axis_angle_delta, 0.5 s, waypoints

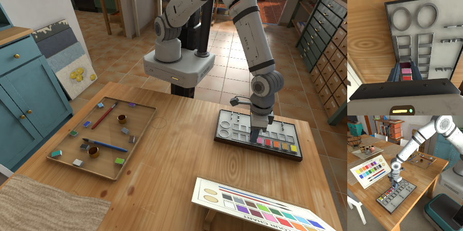R 339 563 49, 5 15 -99, -97 -23 -8, 29. Camera 866 519 574, -62 -36 -70, -52 86 1

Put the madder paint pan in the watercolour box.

position: -0.1 -0.3 -0.7; rotation: -0.94 0.34 -0.01 2.8; gripper: 2.7
